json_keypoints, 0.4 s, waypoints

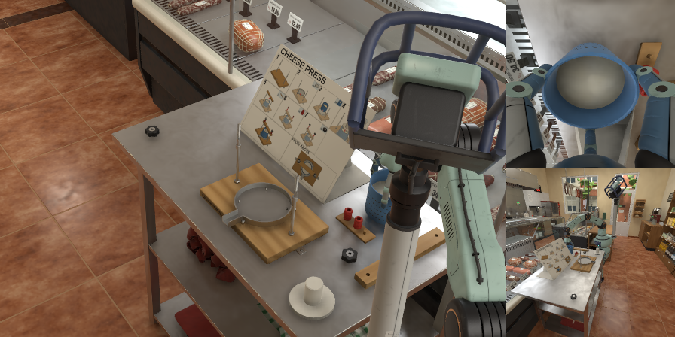R 635 -34 85, -1 0 -100, 0 100 0, 117, tips 0 -67 148, 57 33 147, -57 32 147. Base. Camera -782 549 1388, 75 -11 -65, -10 -99 4
{"arm": {"points": [635.7, -33.7, 204.7, 634.9, -102.1, 84.7, 634.5, 34.5, 84.6], "thumb": [0.0, -67.0, 147.7], "index": [57.3, 33.2, 147.0], "middle": [-57.2, 32.4, 147.1]}, "base": [0.0, 0.0, 0.000]}

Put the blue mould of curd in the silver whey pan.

{"arm": {"points": [617.2, -24.6, 260.2, 615.2, -85.7, 140.3, 618.1, 36.2, 140.1], "thumb": [0.0, -40.0, 148.4], "index": [18.3, 10.1, 143.7], "middle": [-19.9, 11.0, 143.7]}, "base": [-0.1, 0.2, 0.000]}
